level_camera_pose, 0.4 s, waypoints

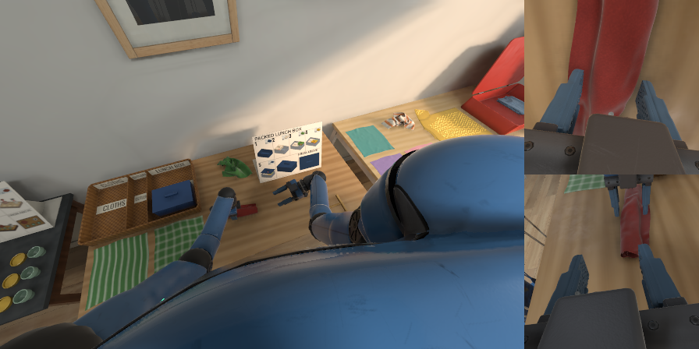R 81 827 362, -87 37 -31, -34 0 94, 56. L -157 939 327, 0 100 0, 18 0 -98, 59. Base. Camera 1726, 0 85 52, 100 0 0
R520707340413537469466500594056 L461735332500600500518500402059 B500500500

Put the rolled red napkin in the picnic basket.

L461738331500600499518499402059
